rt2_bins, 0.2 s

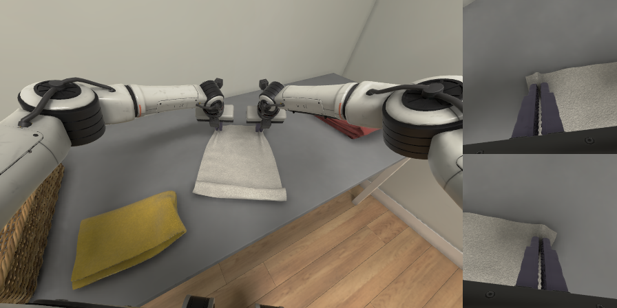R 733 -54 801, 55 4 -84, 9 -100 1, 5. L 725 119 801, 55 4 -84, 5 -100 -1, 5. Base. Head 6 46. Camera 149 8 1235, 69 7 -72, 10 -100 0

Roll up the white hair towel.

0 137 128 130 129 115 129 242 137 129 130 130 115 129 241 128 128 128 128 128
